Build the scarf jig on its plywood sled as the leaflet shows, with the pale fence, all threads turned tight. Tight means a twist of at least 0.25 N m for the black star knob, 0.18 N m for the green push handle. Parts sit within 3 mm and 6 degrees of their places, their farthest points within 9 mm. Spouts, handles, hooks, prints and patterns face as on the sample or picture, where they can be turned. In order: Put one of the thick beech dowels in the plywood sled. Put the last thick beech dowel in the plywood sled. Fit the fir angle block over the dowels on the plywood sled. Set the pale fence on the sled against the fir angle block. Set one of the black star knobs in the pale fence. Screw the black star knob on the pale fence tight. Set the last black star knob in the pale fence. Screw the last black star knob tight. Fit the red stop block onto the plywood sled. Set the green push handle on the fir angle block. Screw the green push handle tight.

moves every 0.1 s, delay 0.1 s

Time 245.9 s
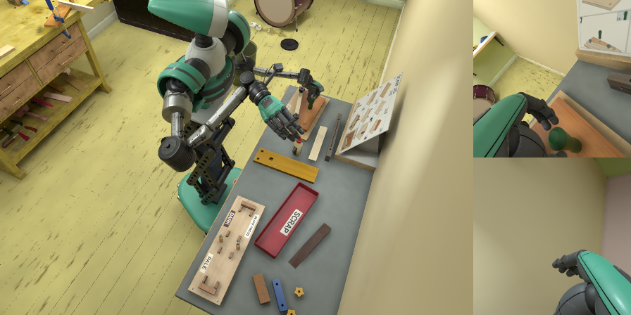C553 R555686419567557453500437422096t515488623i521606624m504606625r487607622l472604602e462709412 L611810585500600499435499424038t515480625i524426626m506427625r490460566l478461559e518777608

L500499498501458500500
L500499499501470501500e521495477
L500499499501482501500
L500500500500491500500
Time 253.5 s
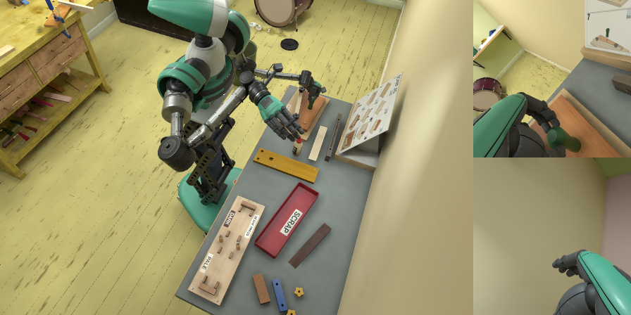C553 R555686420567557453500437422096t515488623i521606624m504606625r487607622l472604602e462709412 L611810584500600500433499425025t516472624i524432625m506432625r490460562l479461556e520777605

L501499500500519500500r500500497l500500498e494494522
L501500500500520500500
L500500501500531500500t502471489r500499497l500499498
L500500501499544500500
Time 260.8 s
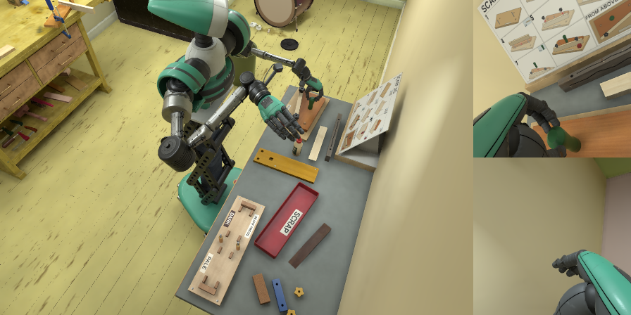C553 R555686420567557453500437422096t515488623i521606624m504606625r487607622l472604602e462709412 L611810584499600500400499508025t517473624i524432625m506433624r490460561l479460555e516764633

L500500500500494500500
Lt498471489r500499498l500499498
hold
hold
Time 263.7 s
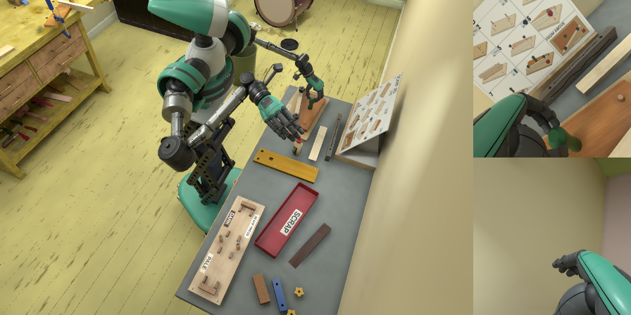C553 R555686420567557453500437422096t515488623i521606624m504606625r487607622l472604602e462709412 L611810585499600500415500552026t520474624i524432625m506434625r490457556l478458551e520752642

L500485500t499501500i500498500m500498500
L500478500499499497500t498506500i500495500m500494500r500501501l500501501
L497476501499497494500t498511500i500489500m500489500r500503503
L494470503499495490500t497515500i500485500m501484500r500502506l501502505
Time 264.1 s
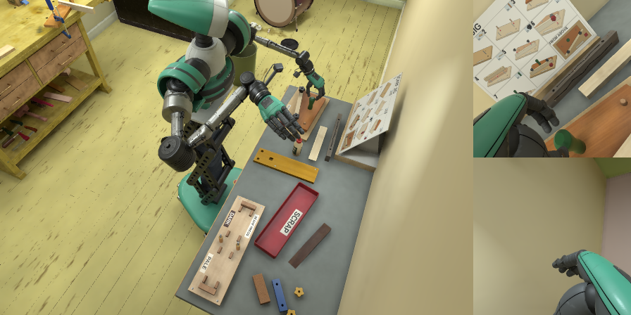C553 R555686419567557453500437422096t515488623i521606624m504606625r487607622l472604602e462709412 L611805585501600499414501551033t519477624i523428625m506430625r490458556l478459551e520751644

L490464507499494488500t497516500i500483500m501483500l501501504
L487462510499494487500t498517500i500483500m500483500r500500503l501502504
L486465512499494487500i500490500r500500502l500501503
L488472511499495490500i500497500r500500502
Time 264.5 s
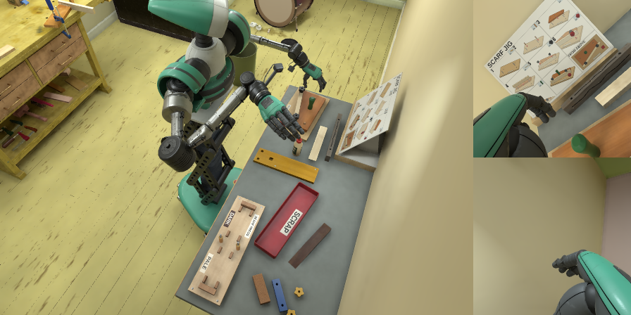C553 R555686420567557453500437422096t515488623i521606624m504606625r487607622l472604602e462709412 L608791587517598499412516544073t516496625i524408626m506410625r490460562l479461556e508752646

L492480508499497493500r500500502l500500502
L497490503r500500502
L500497501500499499500r500500502l500500501
hold
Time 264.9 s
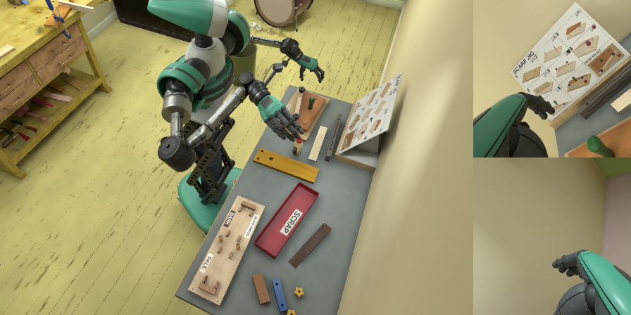C553 R555686420567557453500437422096t515488623i521606624m504606625r487607622l472604602e462709412 L605782591528596498412527540083t515503624i524404626m506404625r490460564l479462559e499753645

hold
hold
hold
hold
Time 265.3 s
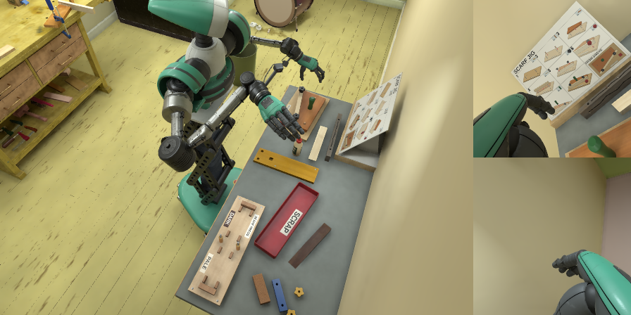C553 R555686420567557453500437422096t515488623i521606624m504606625r487607622l472604602e462709412 L605782591528596499412527539083t515503624i524404626m506404625r490460566l478462559e499753645

hold
L500500500
hold
hold
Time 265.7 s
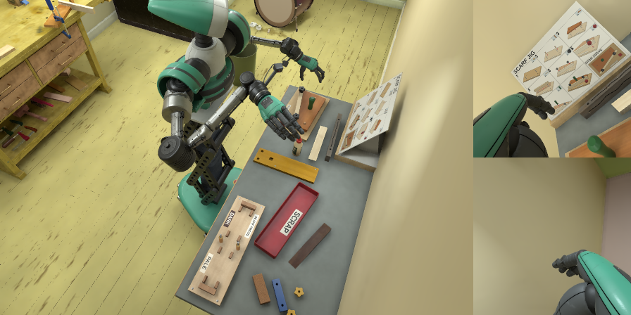C553 R555686420567557453500437422096t515488623i521606624m504606625r487607622l472604602e462709412 L605782591528596499412527539083t515503624i524404626m506404625r490460566l478462559e499753645

hold
hold
hold
hold
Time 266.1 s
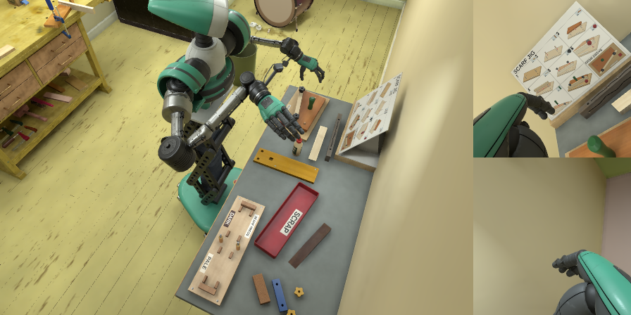C553 R555686420567557453500437422096t515488623i521606624m504606625r487607622l472604602e462709412 L605782591528596499412527539083t515503624i524404626m506404625r490460566l478462559e499753645

done
